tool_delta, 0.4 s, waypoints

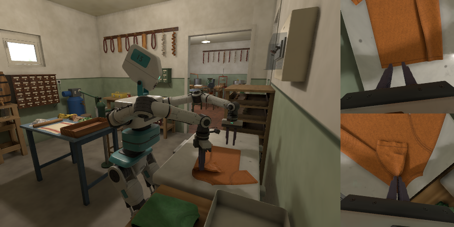R 162 496 801, 0 100 0, 17 0 -99, 4. L 415 484 1082, 0 100 0, -90 0 44, 33. Base. Camera 1388, 0 24 97, 100 1 0

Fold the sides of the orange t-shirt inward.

R482492496500499505502 B500500500
